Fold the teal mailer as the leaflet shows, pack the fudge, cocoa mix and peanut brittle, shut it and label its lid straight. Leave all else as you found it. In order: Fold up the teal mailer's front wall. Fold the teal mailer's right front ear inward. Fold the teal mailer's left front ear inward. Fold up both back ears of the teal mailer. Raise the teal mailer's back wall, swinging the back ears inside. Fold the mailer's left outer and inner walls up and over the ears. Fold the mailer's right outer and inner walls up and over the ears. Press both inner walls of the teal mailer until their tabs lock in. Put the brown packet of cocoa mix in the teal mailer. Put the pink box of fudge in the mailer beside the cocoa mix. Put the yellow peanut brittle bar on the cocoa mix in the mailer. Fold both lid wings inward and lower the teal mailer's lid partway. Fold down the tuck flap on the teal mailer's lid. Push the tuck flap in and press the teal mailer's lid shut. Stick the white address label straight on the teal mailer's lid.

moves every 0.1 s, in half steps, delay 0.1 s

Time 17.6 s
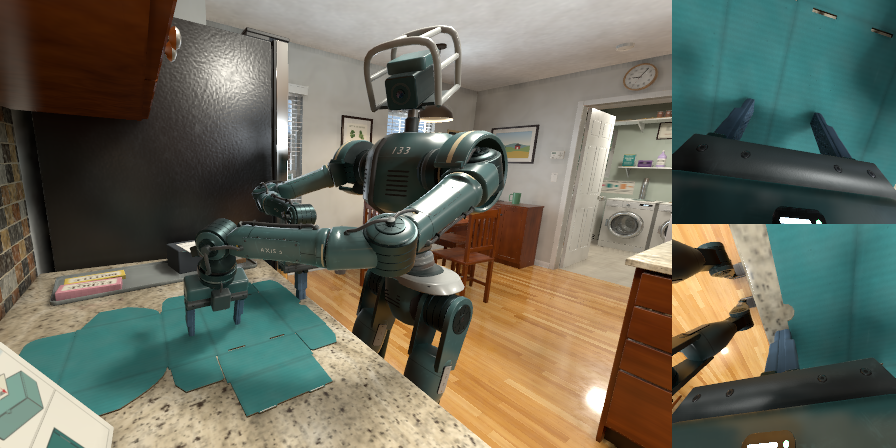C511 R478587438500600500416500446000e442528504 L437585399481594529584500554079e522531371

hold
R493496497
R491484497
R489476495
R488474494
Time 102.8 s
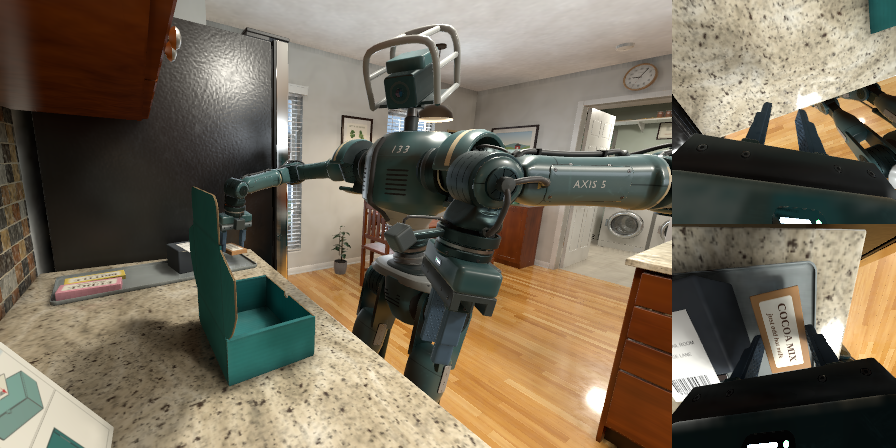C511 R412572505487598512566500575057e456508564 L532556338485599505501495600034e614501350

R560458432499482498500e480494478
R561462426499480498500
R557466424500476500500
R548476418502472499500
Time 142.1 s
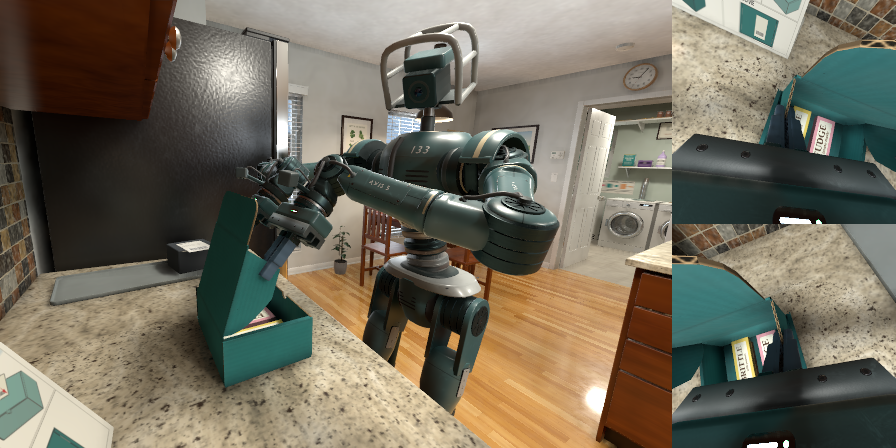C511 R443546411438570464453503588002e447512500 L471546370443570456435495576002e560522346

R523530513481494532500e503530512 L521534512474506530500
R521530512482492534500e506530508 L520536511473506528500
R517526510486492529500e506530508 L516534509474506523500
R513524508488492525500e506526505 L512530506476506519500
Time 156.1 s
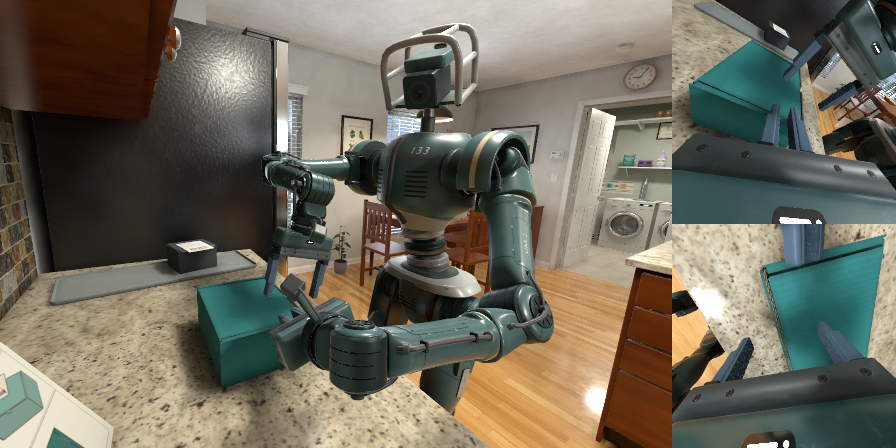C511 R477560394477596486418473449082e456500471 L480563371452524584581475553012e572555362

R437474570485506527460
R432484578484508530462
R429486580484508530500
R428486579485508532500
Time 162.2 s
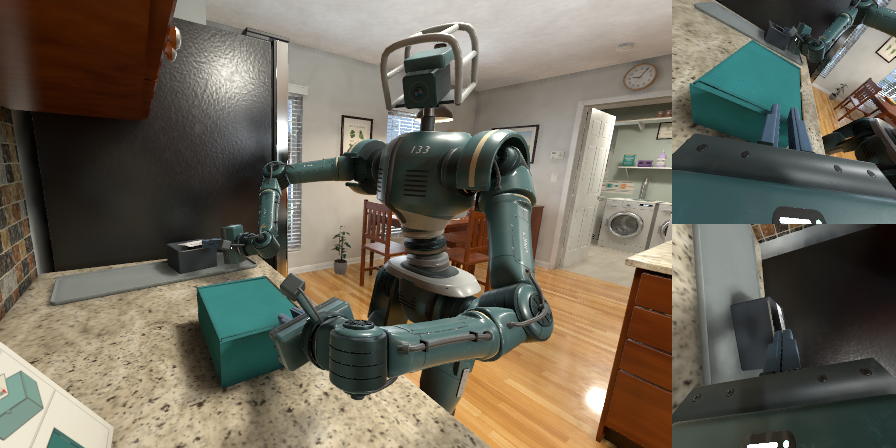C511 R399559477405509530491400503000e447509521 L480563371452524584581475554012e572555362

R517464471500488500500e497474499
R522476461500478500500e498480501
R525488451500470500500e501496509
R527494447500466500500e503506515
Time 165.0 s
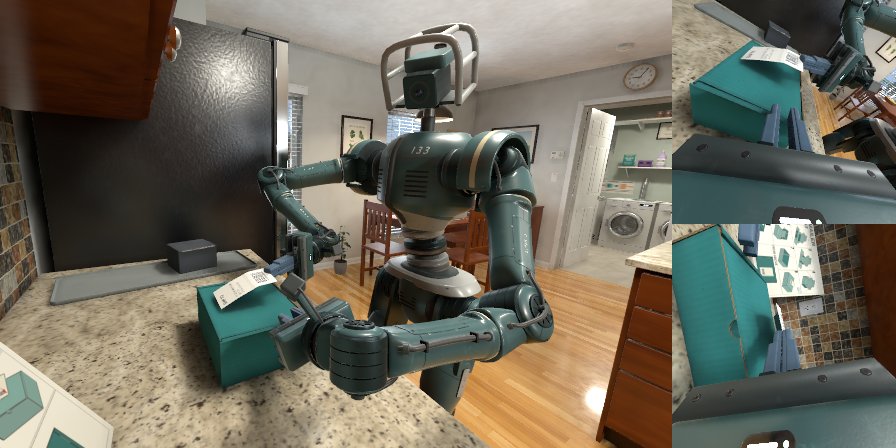C511 R464555399447509416495400493000e448515494 L480563371452524584581475554012e572555362

R495504506500498500500 L499496498497502499487
R492508510 L497486495492504503500
R494512509 L490480492490504507500
R501516504 L483482490488502508500
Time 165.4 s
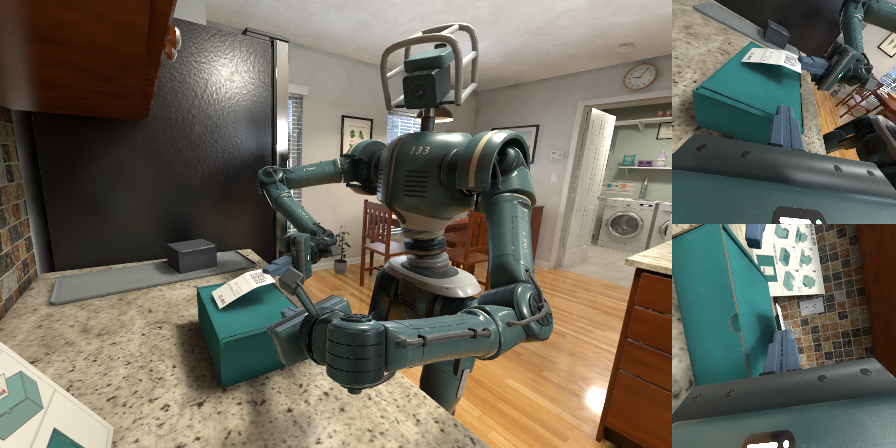C511 R463557401448509415495400493000e448515496 L480561370453527584582478553000e571554361

R503520505 L475488485484502509500
R506522505 L467492484479502512500
R505522504 L464494483477502513500
R504518502 L466494482481500511500
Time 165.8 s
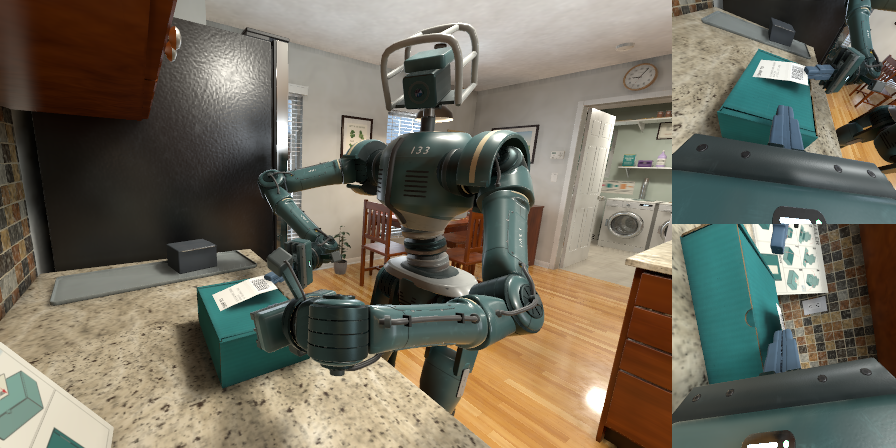C511 R464562402448509415495400493000e449519496 L473558367452535580584494553000e564549359

R503512501 L479496488488500508500
hold
L498500501
hold
hold
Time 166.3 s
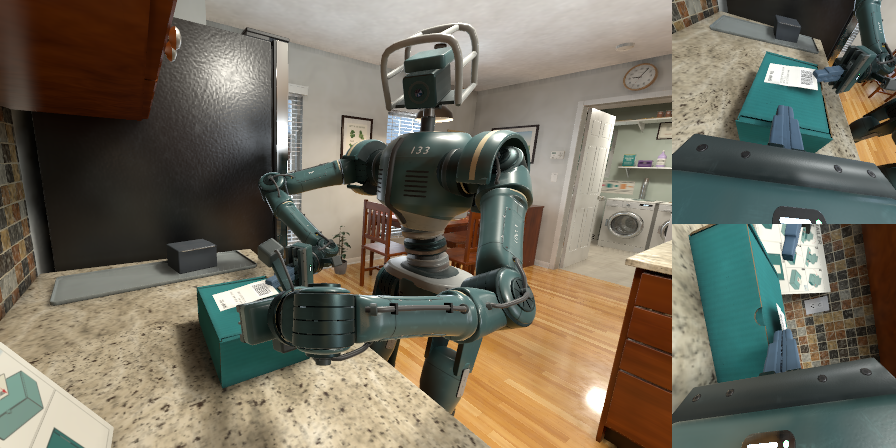C511 R464563402448509415495400493000e449520496 L470558365450537578585500553000e562548359

hold
R500498500498500497500 L482498517487500492500
R500498500495500496500e501498497 L465498534474500484500
R500500500496500498500 L457496539470500482500
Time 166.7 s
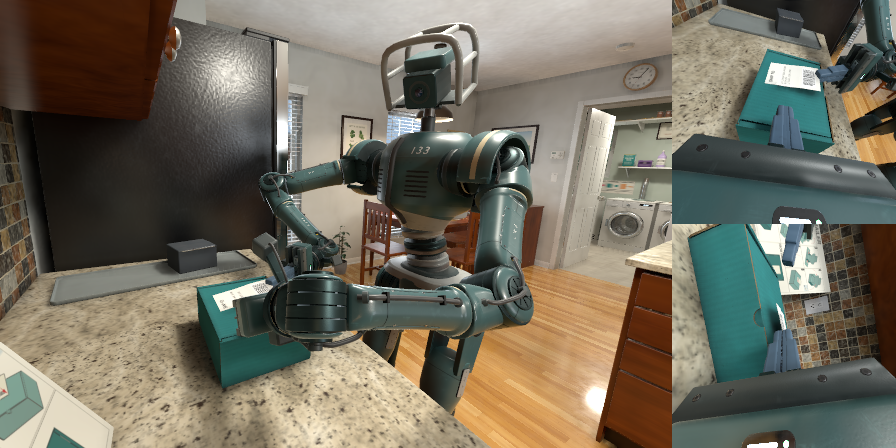C511 R465563402448508415494400494000e449520496 L467558368452544576585500553000e561547359

L458498538472498480500
L460498540473500482500
L458500541473500485500
L458504546475500485500
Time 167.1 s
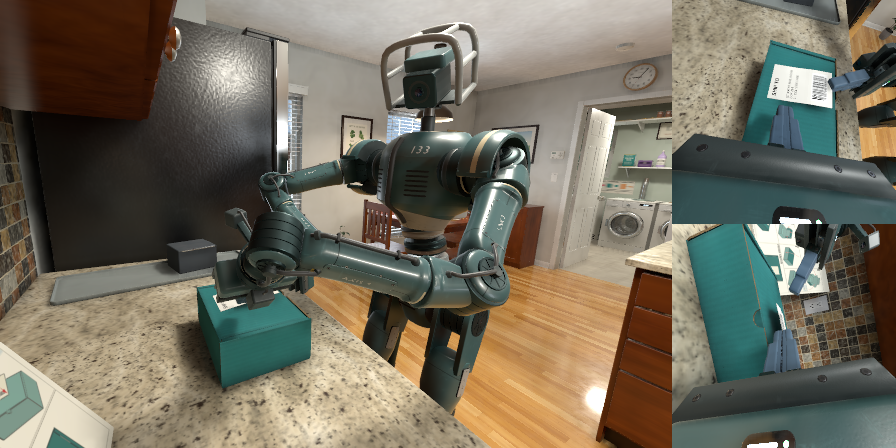C511 R465563402448508415493400495000e449519496 L456557378461568562584500554000e549540360

L458508548478500486500
L460512547481500486500
L465516544483500490500
L474520533488500494500
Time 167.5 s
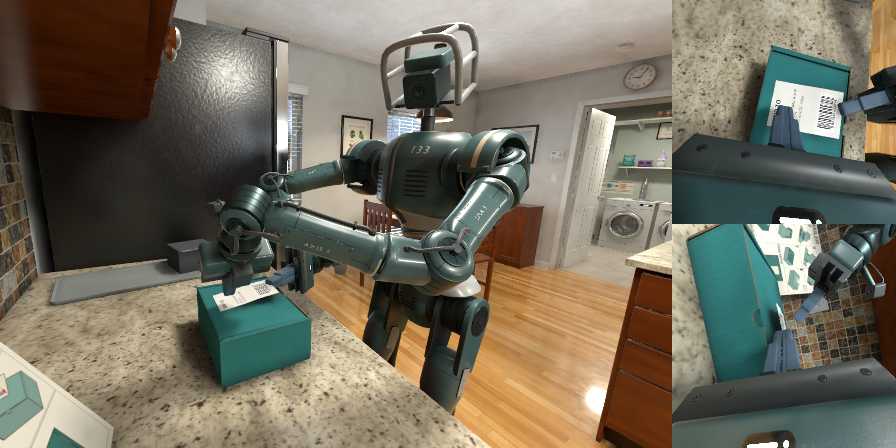C511 R464563402448508415493400495000e449520496 L449559388468579552585500553000e540535364

L485522520493500497500
L494524509
L499522503
L500514500
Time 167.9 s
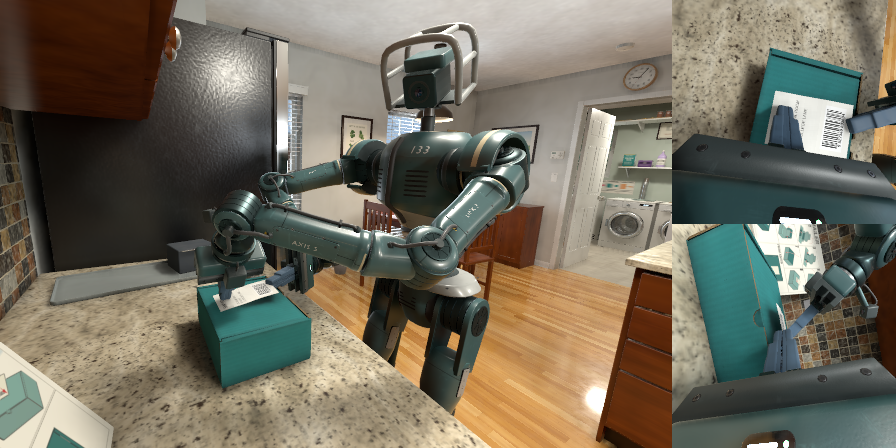C511 R465563402448508415493400495000e449520496 L446564392469582549585500553000e536535368

hold
hold
R502496503500500500513
R506490508
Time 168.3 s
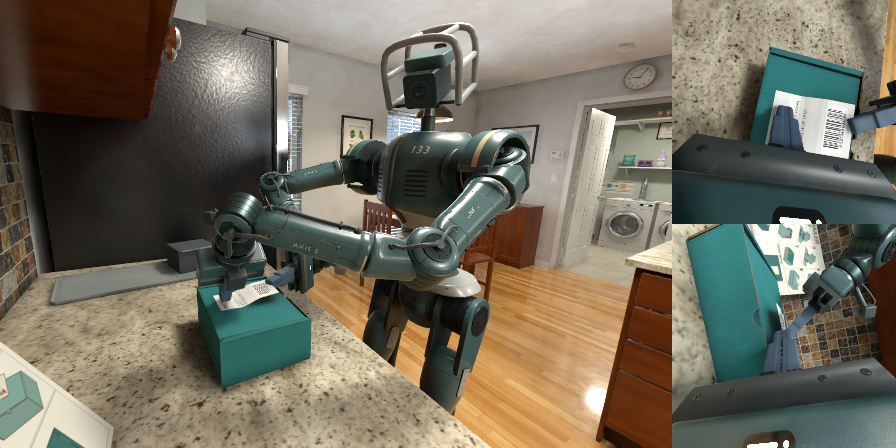C511 R465563402448508415493400495001e449519496 L446565392469582549585500553000e536535369

R513488523
R519492535 L500506500
R528490548e500518539 L503496501
R535482558e501522550 L509486506e506496488
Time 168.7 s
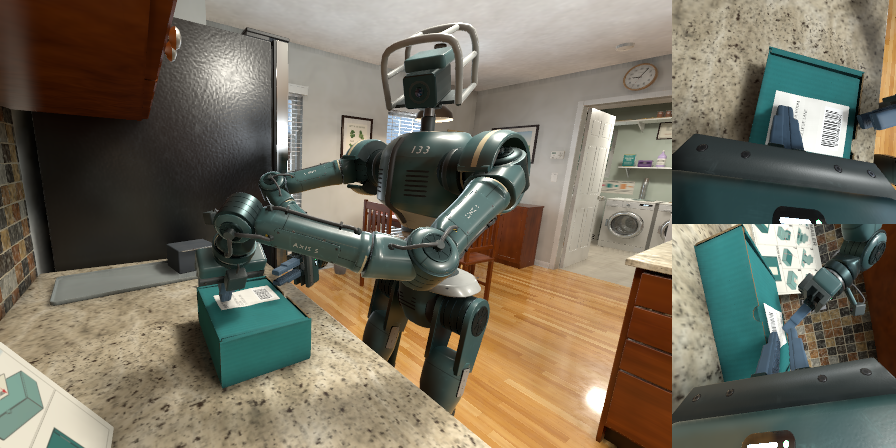C511 R468561408448508415493400495013e449519499 L446565392469582549585500553000e536535369

R532474558e499508542 L528486520
R528470548 L544494528
R521474534 L535512519
R512480521 L516520509
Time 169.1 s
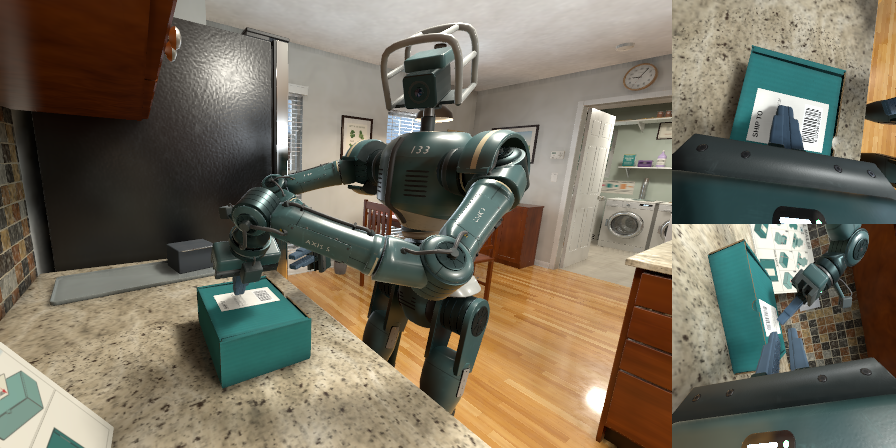C511 R476555420448508415493400495013e449521509 L453564396469582548584501554000e542539365

R504488509 L505514504
L501502502
L502494503
L510486508
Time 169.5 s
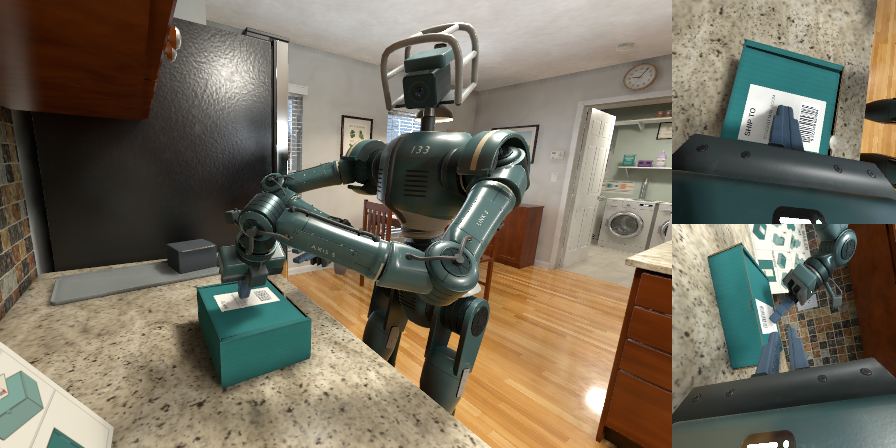C511 R476553421448508415494400495013e448521510 L454564397469582549585500553000e543540365

L530486518
L544498528
L535510522
L517518510
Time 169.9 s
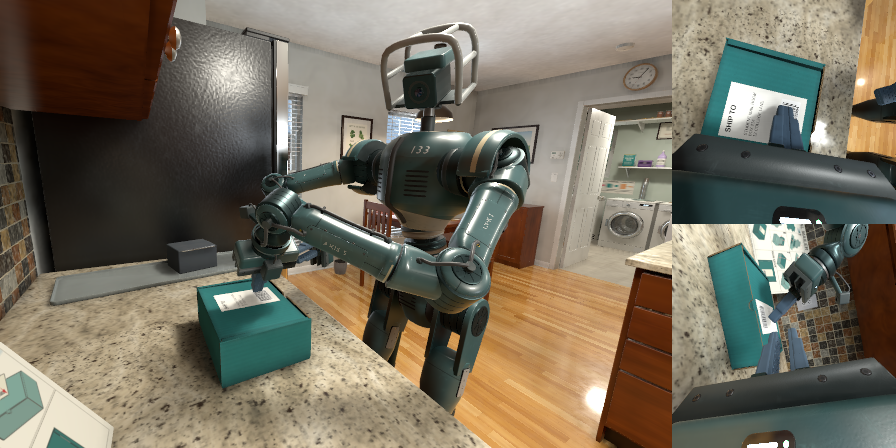C511 R476553421448508415494400495013e448521510 L460563401469582549585501553000e547542364

hold
L500504500
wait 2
L500504500
L500506500
L500508500
L500510500
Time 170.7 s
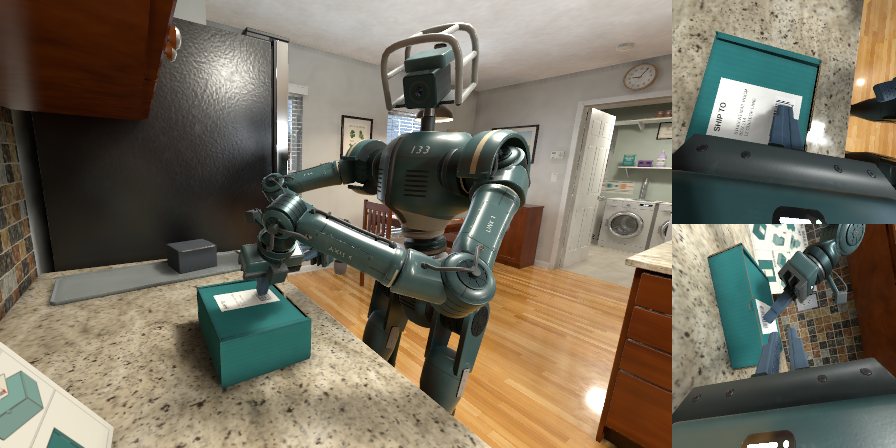C511 R476553421448508415494400495013e448521510 L462565402469581549585501553000e549544364

hold
hold
L502478496
R500500500 L507452493
L505456494
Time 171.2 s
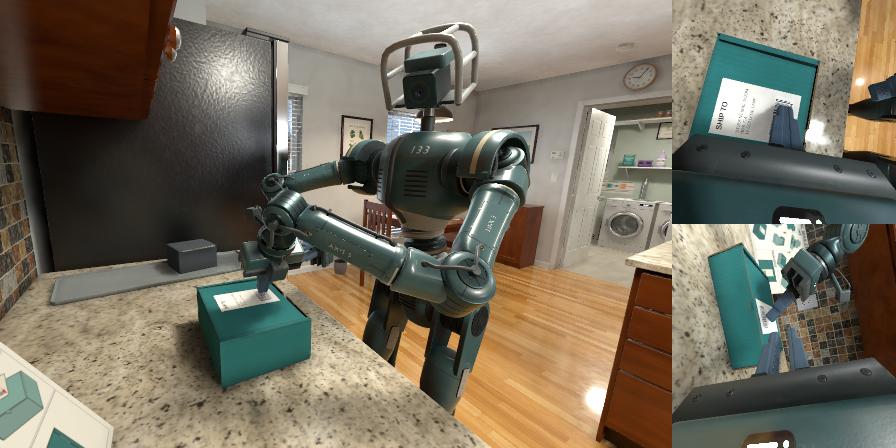C511 R476553421448508415493400495013e448521510 L462560401469582549584500553000e549542362

hold
hold
hold
hold
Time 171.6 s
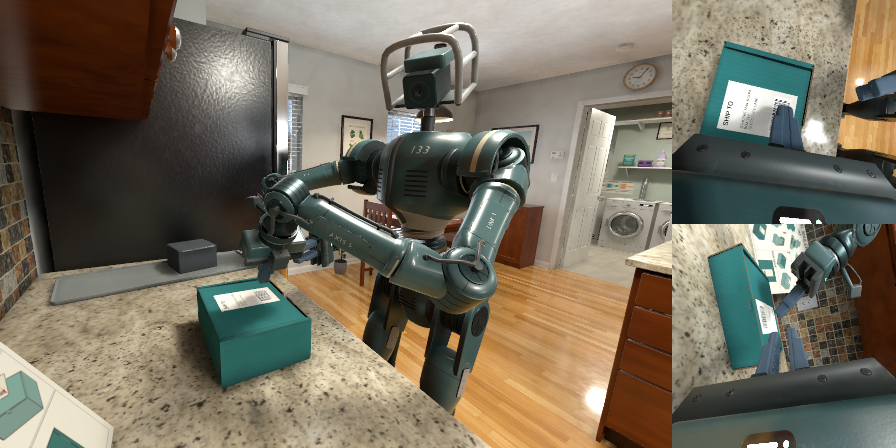C511 R476553421448508415493400495013e448521510 L463558401469582549585500553000e549541362

hold
L498498501
hold
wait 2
R480500524500516500540e508522522 L532476468502494496540
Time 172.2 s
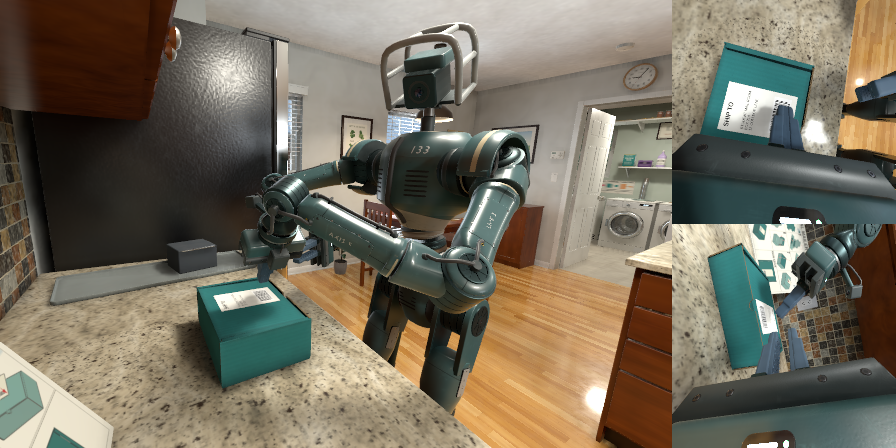C511 R476553421448508415493400495013e448521510 L462558401469582549585500553000e548541362

R460500547502532499540e510532536 L565454436504490495540
R454500556502536499540e513530537 L579454421504488495540
R451500556503536501540e516530540 L581468420504488495540
R451500556503538501539e516532537 L583482416505484494540
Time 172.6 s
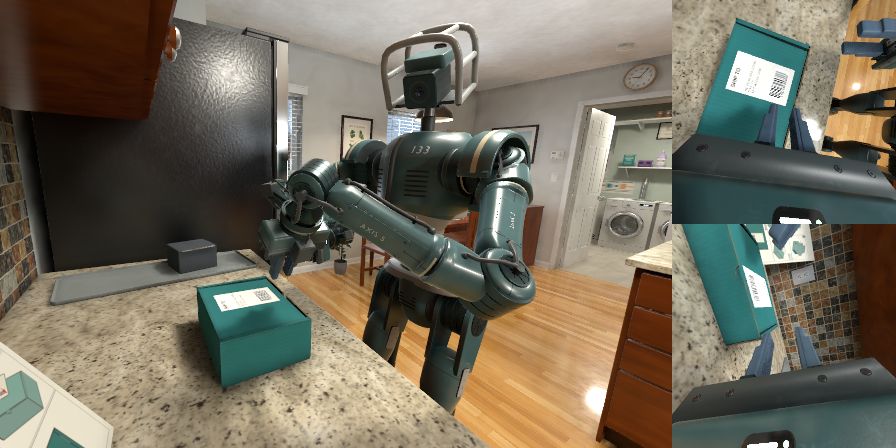C511 R468553431431509428492400495036e450526516 L476550387468582548580496560022e558540355

R451500556503538501500e518530534 L584492413505480494540
R452500554503538501500e517528532 L585498412504480492535
R452500554503536501500e520528532 L584500413503480493500
R452500554501536502500e523528533 L582500415504480495500
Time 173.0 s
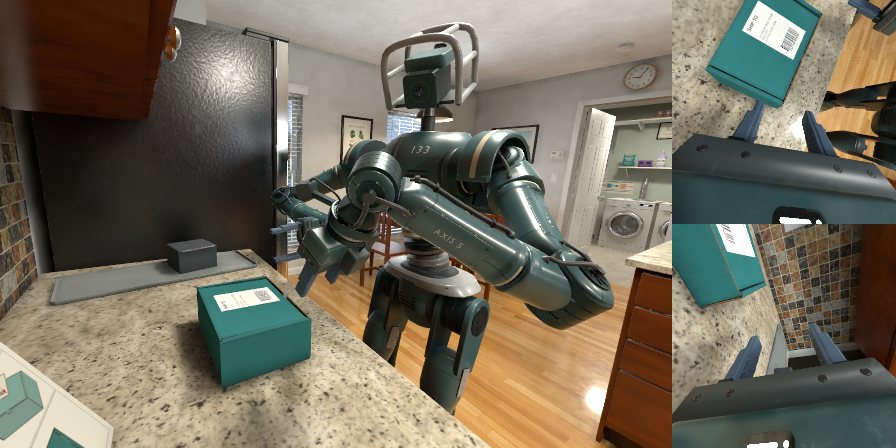C511 R456553445412511454490401496070e455534526 L496548366464582545569490572062e583537347

R456500552501536502500e519526528 L578500420504480495500
R474500533502522499500e514516517 L548500450502488496500
R491500511 L516502484
hold
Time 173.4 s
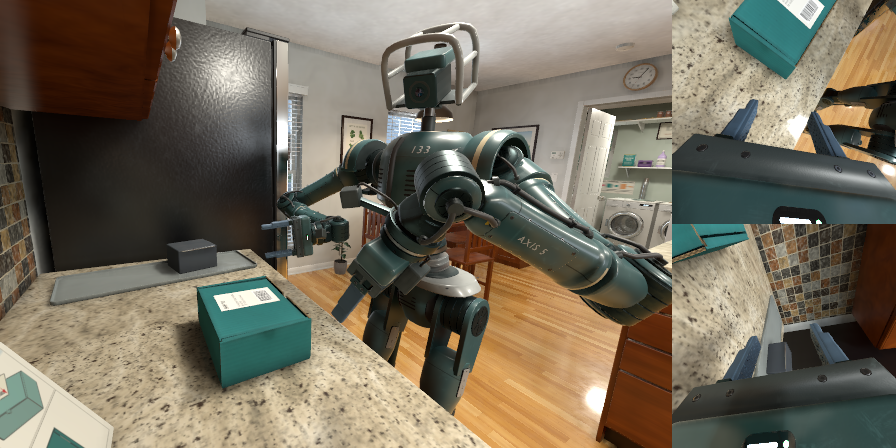C511 R450553452405511469489401496070e458537530 L507548354461581543561487578070e595534345

L498500501
hold
hold
hold
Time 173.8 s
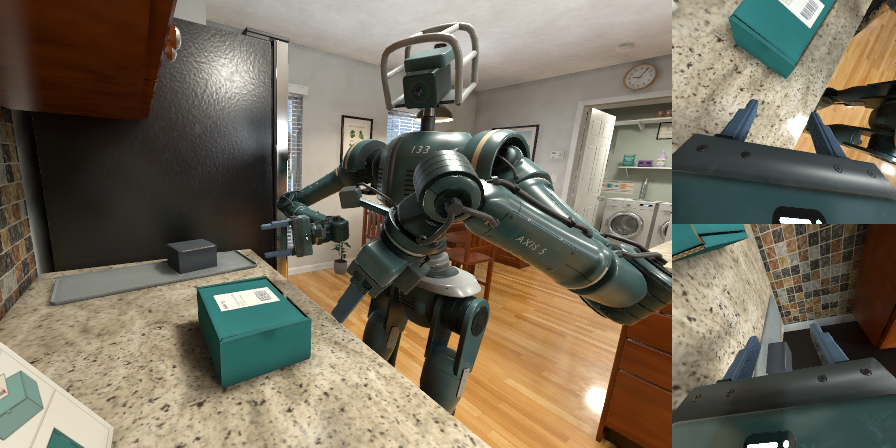C511 R450553452405511469489401496070e458537530 L507548354462582543561487578070e595534345

hold
hold
hold
hold
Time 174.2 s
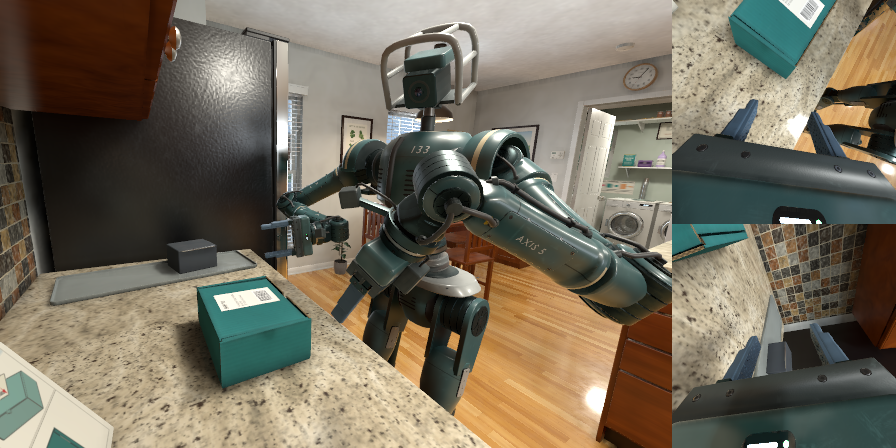C511 R450553452405511469489401496070e458537530 L507548354462582543561487578070e595534345

done
